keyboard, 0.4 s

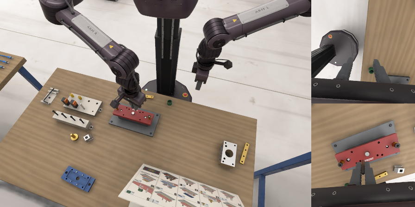R -115 716 391, -1 100 0, -84 -1 54, 7. L 183 684 494, 0 100 0, -31 0 -95, 46. Base. Camera 857, -2 87 49, 100 3 0

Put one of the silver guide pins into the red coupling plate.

R> d14 f16 w6 x7
